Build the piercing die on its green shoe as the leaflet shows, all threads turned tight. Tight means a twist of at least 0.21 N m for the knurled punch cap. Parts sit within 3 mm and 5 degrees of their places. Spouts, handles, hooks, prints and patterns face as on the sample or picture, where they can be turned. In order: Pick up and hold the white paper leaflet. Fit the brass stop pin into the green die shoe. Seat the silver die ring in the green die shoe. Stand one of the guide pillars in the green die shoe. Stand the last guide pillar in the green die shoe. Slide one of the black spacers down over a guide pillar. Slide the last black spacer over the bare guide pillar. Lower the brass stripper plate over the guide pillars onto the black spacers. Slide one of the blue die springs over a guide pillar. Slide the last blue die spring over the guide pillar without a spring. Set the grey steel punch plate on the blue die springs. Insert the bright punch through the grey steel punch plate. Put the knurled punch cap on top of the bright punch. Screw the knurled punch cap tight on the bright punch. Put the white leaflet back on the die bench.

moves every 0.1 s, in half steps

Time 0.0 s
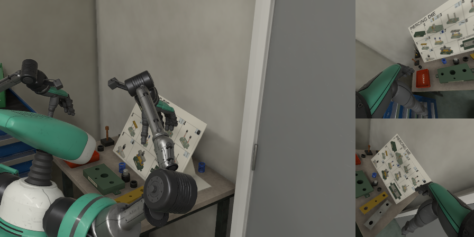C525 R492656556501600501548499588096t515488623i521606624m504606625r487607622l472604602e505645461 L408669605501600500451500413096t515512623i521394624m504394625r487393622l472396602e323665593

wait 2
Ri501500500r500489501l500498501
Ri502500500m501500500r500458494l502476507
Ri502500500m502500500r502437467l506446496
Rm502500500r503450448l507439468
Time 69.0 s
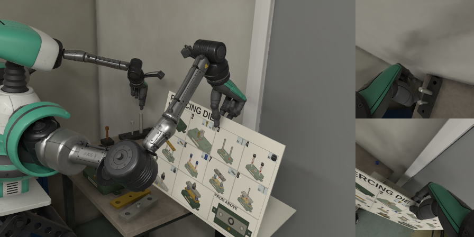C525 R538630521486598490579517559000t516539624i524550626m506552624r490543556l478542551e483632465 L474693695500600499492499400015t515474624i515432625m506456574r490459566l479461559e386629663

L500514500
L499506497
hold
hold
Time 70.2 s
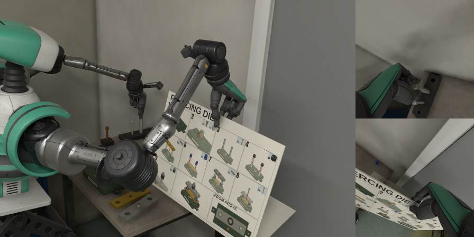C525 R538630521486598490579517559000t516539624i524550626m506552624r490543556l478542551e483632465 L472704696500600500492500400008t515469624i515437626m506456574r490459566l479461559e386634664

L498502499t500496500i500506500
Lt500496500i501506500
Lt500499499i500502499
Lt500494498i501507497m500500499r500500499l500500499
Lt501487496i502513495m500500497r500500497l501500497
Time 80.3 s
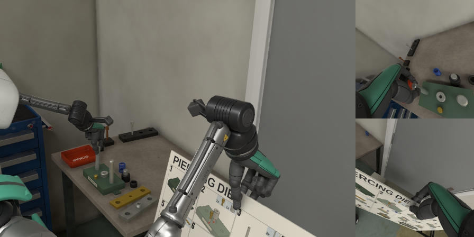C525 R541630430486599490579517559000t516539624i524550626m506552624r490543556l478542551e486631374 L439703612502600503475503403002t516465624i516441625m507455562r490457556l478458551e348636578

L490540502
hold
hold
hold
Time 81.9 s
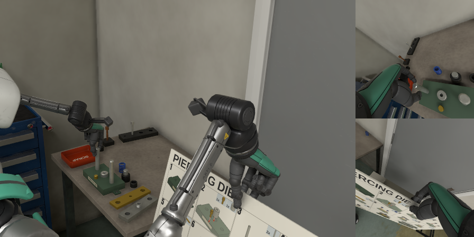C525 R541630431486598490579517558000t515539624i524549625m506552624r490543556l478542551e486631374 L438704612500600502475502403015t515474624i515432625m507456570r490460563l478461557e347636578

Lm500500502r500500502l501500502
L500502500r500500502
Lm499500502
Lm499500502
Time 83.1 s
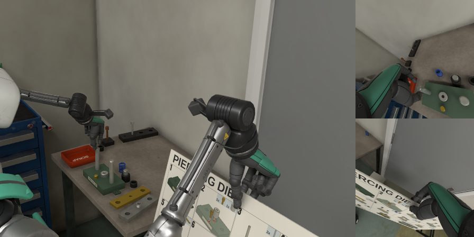C525 R541630431486598490579517558000t515539624i524549625m506552624r490543556l478542551e486631374 L438697613500600500475500403015t515474624i515432625m507457574r490460566l479461559e347634578

hold
hold
Lt500496500i500504500
hold
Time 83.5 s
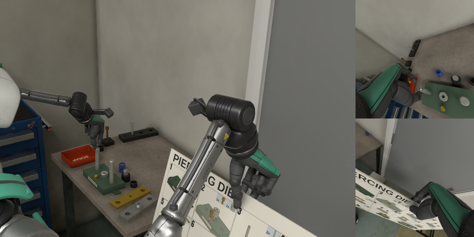C525 R541630431486598490579517558000t515539624i524549625m506552624r490543556l478542551e486631374 L438697613500600500475500403014t515473624i515433625m507457574r490460566l479461559e347634578

Li500504500
Lt500497500i500505500
hold
Lt500497500i501505500
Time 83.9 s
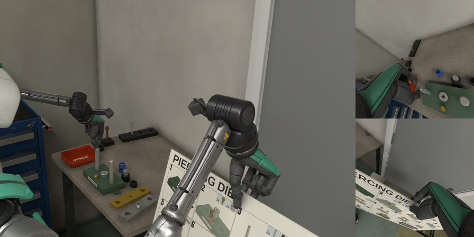C525 R541630431486598490579517558000t515539624i524549625m506552624r490543556l478542551e486631374 L438697613500600500475500403006t515469624i515438625m507457574r490460566l479461559e347634578

Lt500497500i501505500
Li501505500
Lt499497500i500505500
Lt499497500i500505500
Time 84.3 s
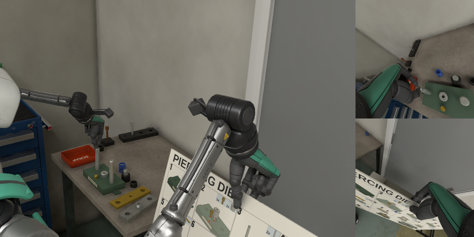C525 R541630431486598490579517558000t515539624i524549625m506552624r490543556l478542551e486631374 L438697613500600500475500403000t515466624i516444626m507457574r490460566l479461559e347634578

Lt499497501i500505500
Lt500497501
Lt500496500
Lt500494500
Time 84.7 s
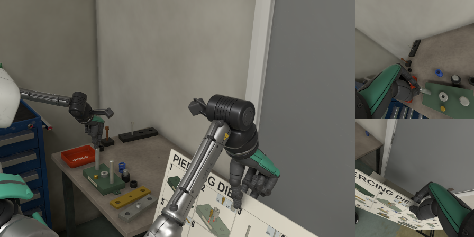C525 R541630431486598490579517558000t515539624i524549625m506552624r490543556l478542551e486631374 L438697613500600500475500403000t515462625i517448626m507457574r490460566l479461559e347634578

Lt501491497i502509497
Lt503480492i504520491m500500497r500500498l500500498
Lt503478490i504523489r500500497l501500497
Lt502487495i502514495m500500497
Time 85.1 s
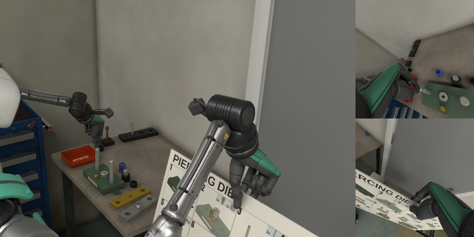C525 R541630431486598490579517558000t515539624i524549625m506552624r490543556l478542551e486631374 L438697613500600500475500403000t514459624i517450625m507456572r490460564l479461558e347634578

Lt501497499i501503499m500500497r500500497l501500497
L497502501t501498499i501502499m500500497r500500497
L495510502502500501500m500500497l500500498
L493516501t501497498m500500498r499499498l500499499
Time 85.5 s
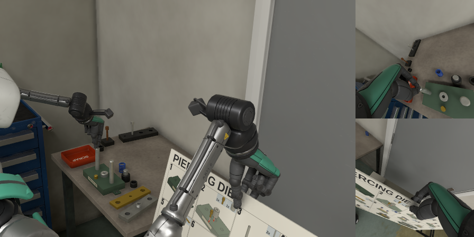C525 R541630431486598490579517558000t515539624i524549625m506552624r490543556l478542551e486631374 L438698613500600501475501403000t514460624i517449625m507456568r491460561l480461555e347634578

L495516497
L495518496t501491497i501508497r499499500l500499500
L496526494t501493498m500500501r500499501l500500501
L496528494m500500502r500500502l500500502
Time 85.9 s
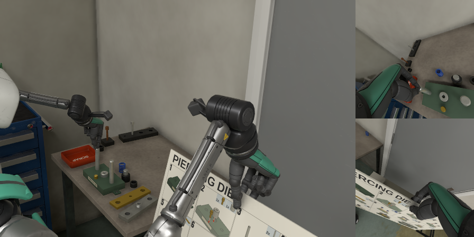C525 R541630430486599490579517559000t515539624i524549625m506552624r490543556l478542551e486631374 L438699613501600502475502403000t514460624i517450625m507456567r490459560l479460554e346635578

L495528496
L495528497m500500502
Lt502492498i501508497r500500501
hold
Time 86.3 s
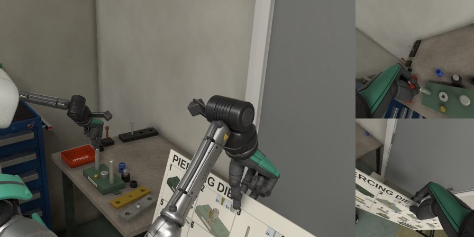C525 R541630430486599490579517559000t515539624i524549625m506552624r490543556l478542551e486631374 L438699612501600502475503403000t514460624i517450625m507456570r490459562l479460556e346635578

L495518497
L496498500
L497482501
L499472502
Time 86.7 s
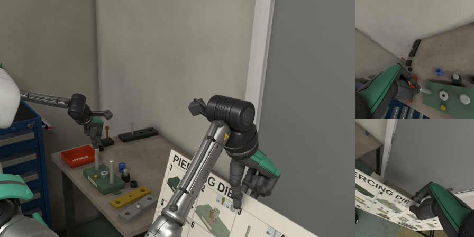C525 R541630431486598489579517558000t515539624i524549625m506552624r490543556l478542551e486631374 L437697612500600501475501403000t514460624i517450625m507456570r490459562l479460556e346635578

L497476501t502491497i501509497
Lt501490497i501510497
Lt502489497i502511496m500500499r500500499
Lt502488496i502513495l500500499
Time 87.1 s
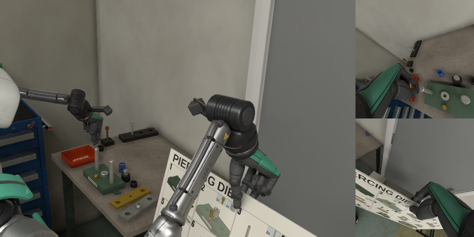C525 R541630430486599490579517558000t515539624i524549625m506552624r490543556l478542551e486631374 L437694612500600501475501403000t514461624i517451625m507456570r490459562l479460556e345634578

Lt502492498i501504498
Lt502494499i500501500m500500501l501500500
Lt501497499i500498500m500500502r500500501l501500501
Lt501497499m500500503r500500503l501501502
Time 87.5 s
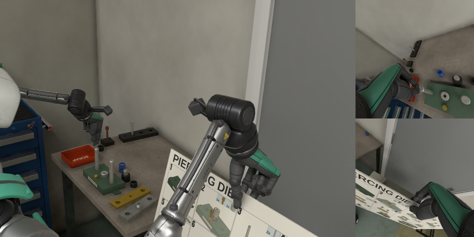C525 R541630431486598490579517558000t515539624i524549625m506552624r490543556l478542551e486631374 L437694613500600501475501403000t514461625i517450625m507457570r490459562l479460556e345634578

Li500499500l500501503
Lm500500502r500500502
Lr500500501
hold
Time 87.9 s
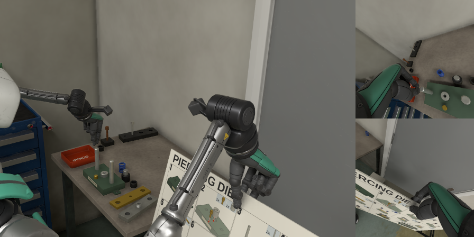C525 R541630431486598490579517558000t515539624i524549625m506552624r490543556l478542551e486631374 L437694613500600501475501403000t514462625i517451625m507457573r490460565l479461559e345634578

hold
hold
hold
L497488516499492493500
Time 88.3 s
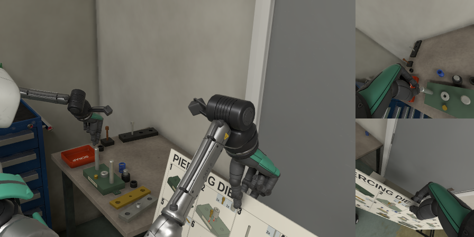C525 R541630431486598490579517558000t515539624i524549625m506552624r490543556l478542551e486631374 L437694613500600501475501403000t514462625i517451625m507457573r490460565l479461559e345634578

L494484537497484488500t501497499
L491500562497478483500t501502500i499493502r500500501
L488526583497476483500t501511500i499483502m500500501e505502503
L485540594499474482500t501517499i498476501l500500501e510504502
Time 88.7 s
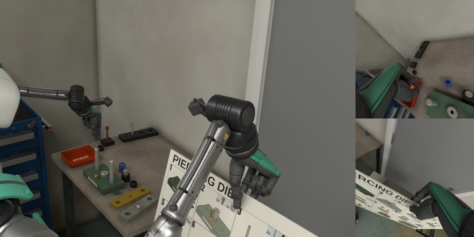C525 R541630430486599490579517558000t515539624i524549625m506552624r490543556l478542551e486631374 L436695625511599499490500401000t514465625i517444627m507457573r490460565l479461559e345635578

L486542597500474480500i498483499e520506505
L486542597502474481500t500509500i499491499e526510505
L487542595502476481500t500503500
L486544593504476482500
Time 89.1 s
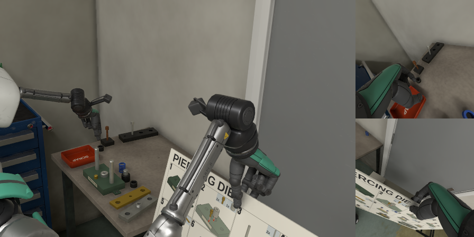C525 R541630431486598490579517558000t515539624i524549625m506552624r490543556l478542551e485631374 L434703643522597502506500400022t515479624i515428626m507457574r490460566l478461560e351637579

L487546586504476482500
L491548564505478485500
L492550541504480486500t500499500i499501499
L496542518504488491500i500501499
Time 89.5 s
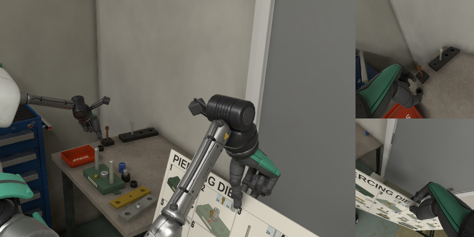C525 R541630431486598489579517558000t515539624i524549625m506552624r490543556l478542551e485631374 L433714660534594509524500403022t515479624i515428626m507457574r490460566l478461560e359642580

L497530505503494495500
L500514500
hold
L498500499
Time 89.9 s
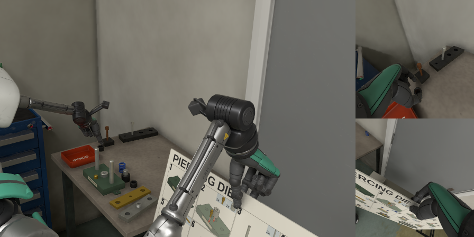C525 R541630431486598490579517558000t515539624i524549625m506552624r490543556l478542551e485631374 L433718661536593510527500404021t515478624i515428625m507457574r490460566l478461560e360644579

hold
hold
hold
L497518497502500501500
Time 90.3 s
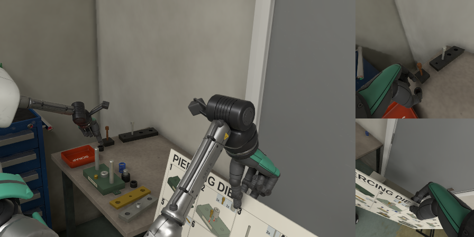C525 R541630431486598490579517558000t515539624i524549625m506552624r490543556l478542551e485631374 L433718661536593510527500404021t515478624i515428625m507457574r490460566l478461560e360644579

L494536493t500498500i500501500
L495538496t500496500i500503500
L498528499
L500514500t500496500i500503500
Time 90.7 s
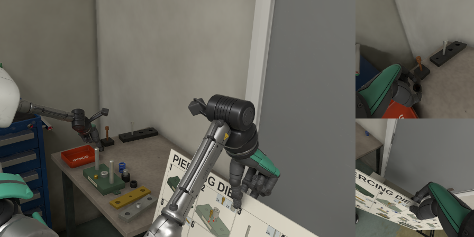C525 R541630431486598490579517558000t515539624i524549625m506552624r490543556l478542551e485631374 L432725660536593511527501404017t515475624i515430625m507457574r490460566l478461560e361647579

Lt500497500i500503500
Lt500497500i500503500
Lt500497500i500503500
Lt500501500i499500500
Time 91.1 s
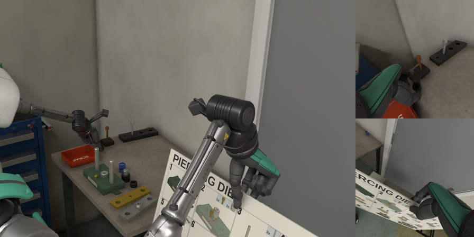C525 R541630431486598490579517558000t515539624i524549625m506552624r490543556l478542551e485631374 L432726660536593511527501404013t515472624i515433625m507457574r490460566l478461560e361647579

Lt500494499i500506499m500500499r500500499l501500499
Lt501488497i502512497m500500497r500500497l501500497
Lt501484495i502516495
Lm500500497r500500497l501500497
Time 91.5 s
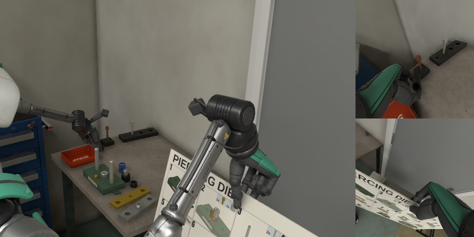C525 R541630431486598490579517558000t515539624i524549625m506552624r490543556l478542551e485631374 L432726660536593511527501404011t515471624i515434625m507456571r490460563l479461557e362647579

Lt501484495i502516495m500500497r500500497l501499497
Lt501486497i502513497m500500497
Lt501492498i502508498m500500497r500500497l500500498
Lt501494499i501506499m500500497l500500498
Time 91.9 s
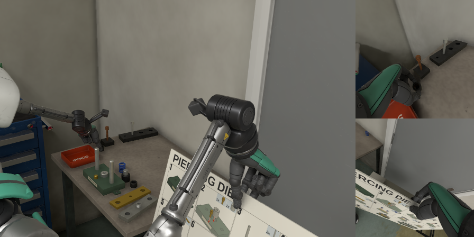C525 R541630431486598490579517558000t515539624i524549625m506552624r490543556l478542551e485631374 L432726660536593511527501404011t515471624i515434625m507456568r490460560l479460554e362647579

Lm500500497r500499497
Lm500500497
Li501507498m500499498l500499499
hold
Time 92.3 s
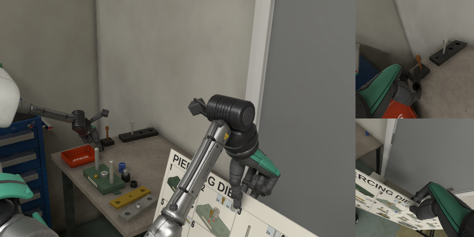C525 R541630431486598490579517558000t515539624i524549625m506552624r490543556l478542551e485631374 L432726660536593511527501404012t515472624i515434625m507456564r491459558l479460552e362647579

Lr499499499
hold
hold
L499478497e495484502
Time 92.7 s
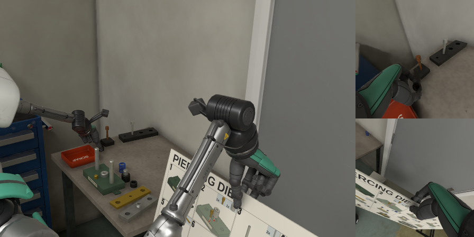C525 R541630431486598490579517558000t515539624i524549625m506552624r490543556l478542551e485631374 L432726660536593511527501404012t515472624i515434625m507455564r490458557l479459552e362647579

L501456489500502500500
L502438468502506501500t500491498i501507498r500499499l500499499
L503434444502508501500t500492498i501506499
L506434426502508501500i501507499
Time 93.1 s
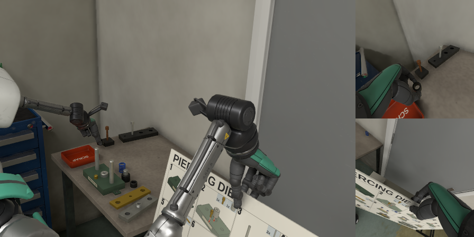C525 R541630431486598490579517558000t515539624i524549625m506552624r490543556l478542551e486631374 L433714653536593511523502403012t515471624i515434625m507455564r490457556l478458551e353641579

L507438417502508501500t501490498i501510498m500500499
L508440416500508500500t501489497i501512497
L509442414500508500500t502487496i502513496
L509442414500508500500t502485496i503515496
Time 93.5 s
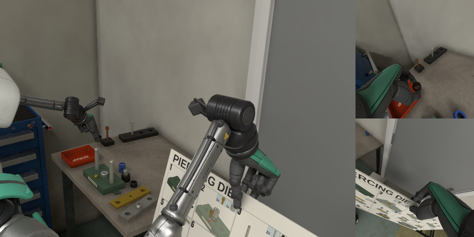C525 R541630431486598490579517558000t515539624i524549625m506552624r490543556l478542551e486631374 L434702635536593510518504402011t515471624i515434625m507455563r490457556l478458551e342639577

L508442416500508500500t502484495i503516495
L507442417502508501500
L507448422501508503500
L506472434499508502500
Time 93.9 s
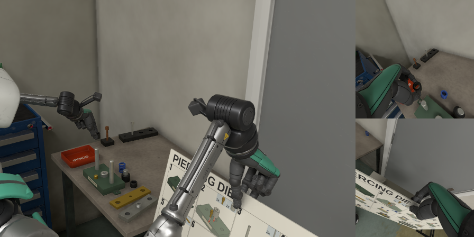C525 R541630431486598490579517558000t515539624i524549625m506552624r490543556l478542551e486631374 L436690618536593510513505401011t515470624i516434625m507455563r490457556l478458551e336638575

L505496450500508500500
L502514472t501487496i501513496
L500520491t501492498i500508498
L498514499t501494498i501507498
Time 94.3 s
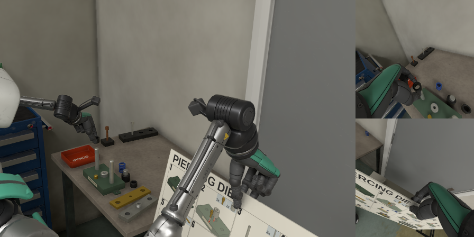C525 R541630431486598490579517558000t515539624i524549625m506552624r490543556l478542551e486631374 L437691611537593508509505401011t515471624i515434625m507455563r490457556l478458551e335639575

hold
hold
Lt501493499i501506499
hold
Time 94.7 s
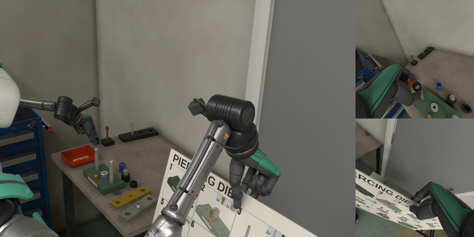C525 R541630431486598490579517558000t515539624i524549625m506552624r490543556l478542551e486631374 L436692611537593508509505401012t515472624i516434625m507455563r490457556l478458551e335639575

hold
hold
hold
L500514500e501496503
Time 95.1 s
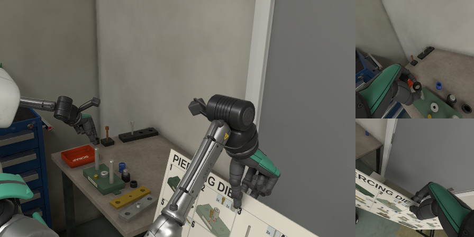C525 R541630431486598490579517558000t515539624i524549625m506552624r490543556l478542551e486631374 L436692611537593508509505401012t515471624i516434626m507455563r490457556l478458551e335639575

L499526502499500497500e502496501
L499526502
L499520502498500499500
L498516499
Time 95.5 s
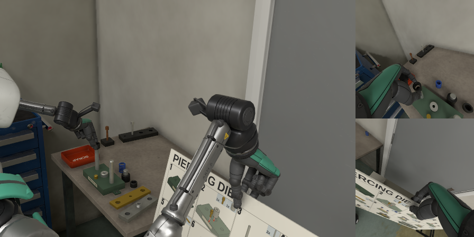C525 R541630431486598490579517558000t515539624i524549625m506552624r490543556l478542551e486631374 L437697611537592507509504401012t515471624i516434626m507455563r490457556l478458551e336639575

L498512499
hold
hold
hold
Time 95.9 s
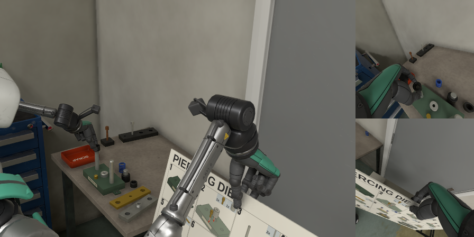C525 R541630431486598490579517558000t515539624i524549625m506552624r490543556l478542551e486631374 L436699611537592507509504401012t515471624i516434626m507455563r490457556l478458551e336639575

L499518502
L499536502
L498546504
L498548504
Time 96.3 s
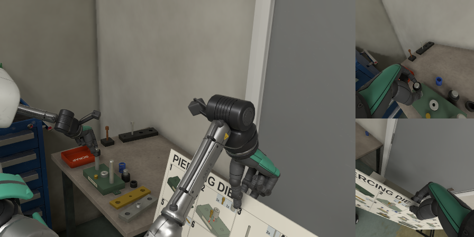C525 R541630431486598490579517558000t515539624i524549625m506552624r490543556l478542551e486631374 L437705611537593507509504400012t515471624i516434625m507455563r490457556l478458551e338640576

L498550504
L498550504
L499544502
L499536502
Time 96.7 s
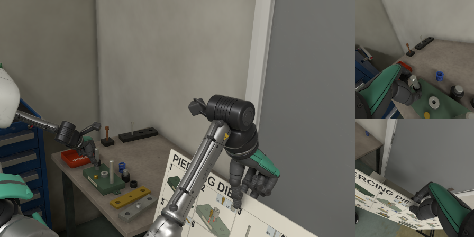C525 R541630431486598490579517558000t515539624i524549625m506552624r490543556l478542551e486631374 L436716612537593507509504400012t515472624i516434625m507455563r490457556l478458551e341642577

L499524502
L499514502
L497506501
Lt501491498i500507498
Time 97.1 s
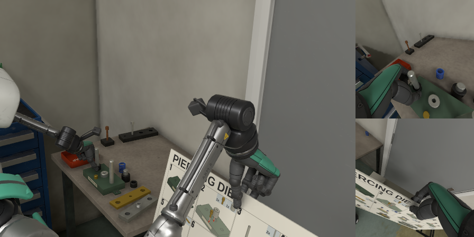C525 R541630431486598490579517558000t515539624i524549625m506552624r490543556l478542551e486631374 L436720612537592507509504400012t515472624i516434625m507455563r490457556l478458551e342643577

Lt502489497i501509497
Lt501492498i501506498
Lt501494499i501504499
Rt510536481 Lt500498500i500501500
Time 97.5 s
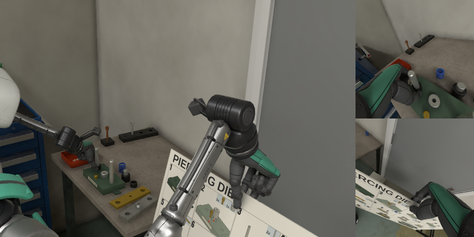C525 R541630431486598490579517558000t515539624i524549625m506552624r490543556l478542551e486631374 L436720612537592507509504400012t515472624i515434625m507455563r490457556l478458551e342643577

L499498502t500501500i499500500
Lt500501500i500499500
L499498502t500502500i500498500
L500498500t500502500i500497500
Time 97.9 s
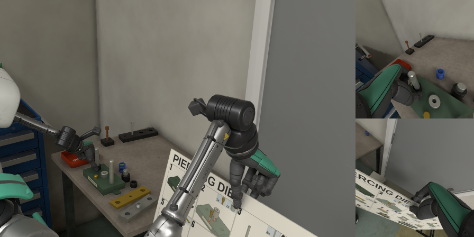C525 R541630431486598490579517558000t515539624i524549625m506552624r490543556l478542551e486631374 L436720612537593507509504400015t515474625i515433625m507455563r490457556l478458551e342643577

Lt500505500i500495500m500500502r500501501l500501501
Lm500501506r500501504l500500503
Lt500503500i500498500m500502507l500501503
Lm499501507r500501507l501502506
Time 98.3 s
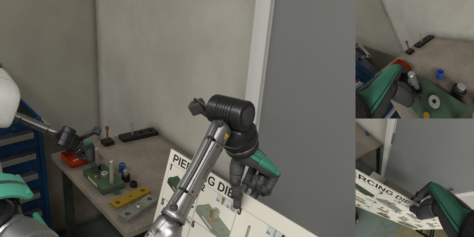C525 R541630431486598490579517558000t515539624i524549625m506552624r490543556l478542551e486631374 L436720612537593507509504400021t515479625i515428625m507457569r490458560l478459554e342643577

Lm499500505r500501505
L498496499m500499504r500501505l500500503
L498478499r500500502l500500502
L500458500t500499500r500500502
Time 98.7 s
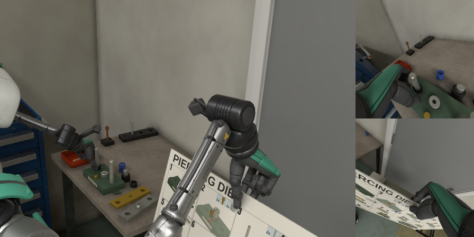C525 R541630431486598490579517558000t515539624i524549625m506552624r490543556l478542551e486631374 L436717612537592507509504401022t515479625i515428625m507457574r490460565l478461559e341642577

L500438500r500500501
L498426499e478482494
L498428499
L500440500
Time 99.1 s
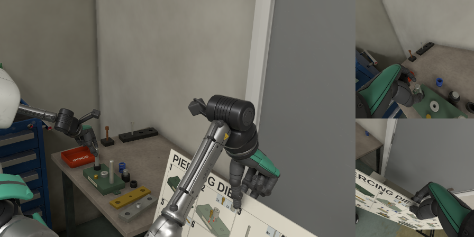C525 R541630431486598490579517558000t515539624i524549625m506552624r490543556l478542551e486631374 L436702612537592507509504401021t515478625i515428625m507456574r490460566l478461559e337640575

L500458500
L498474499
L497486501
hold
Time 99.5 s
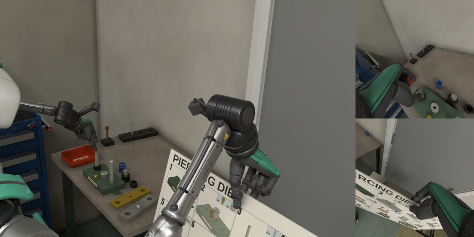C525 R541630431486598490579517558000t515539624i524549625m506552624r490543556l478542551e486631374 L436697612537592507509504401021t515478625i515428625m507456574r490460566l478461559e336639575

hold
L500500500
hold
Lt500504500i500495501m499500504
Lt500514502i500484502m499496522
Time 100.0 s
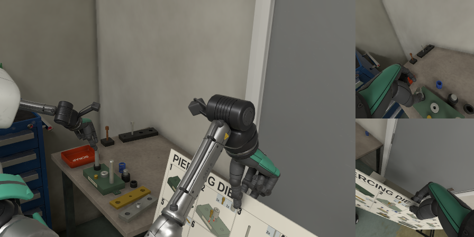C525 R541630431486598490579517558000t515539624i524549625m506552624r490543556l478542551e486631374 L436697612537592507509504401021t515478625i515428625m507456574r490460566l478461559e336639575

Lt500526500i504477501m498474543
Lt500528498i506474498m497449544
Lt500521497i506482497m500444527
Li505490498m503465507
